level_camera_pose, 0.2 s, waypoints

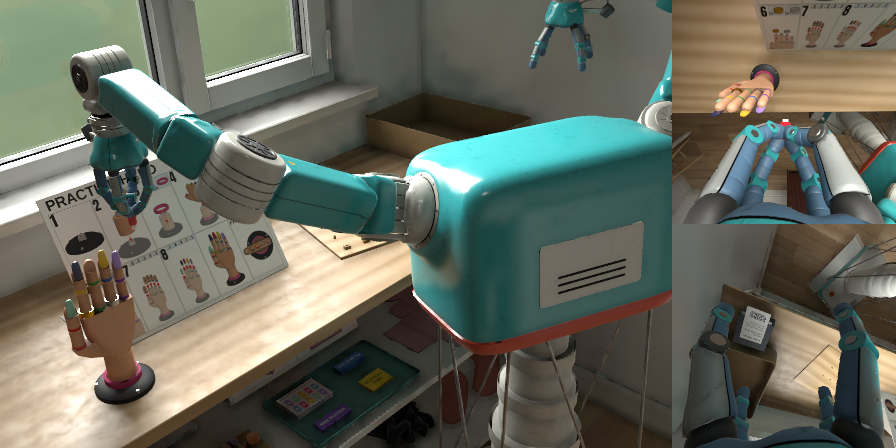R 468 469 1642, 0 100 0, -94 0 -35, 126, tips 0 -73 123, 72 0 123, 0 72 123, -72 0 123. L -353 492 1047, 0 100 -3, 4 3 100, 0, tips 0 6 121, 6 0 122, 0 -6 122, -7 0 121. Base. Camera 797, -3 46 89, 100 7 0
R617617661500600500406500465126t500500500i500500500m500500500r500500500 L412623512500600497504503600000t500500500i500500500m500500500r500500500 B500500500

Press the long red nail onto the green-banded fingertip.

L403620503500600496503504600000t500472474i461499455m500540453r539499454
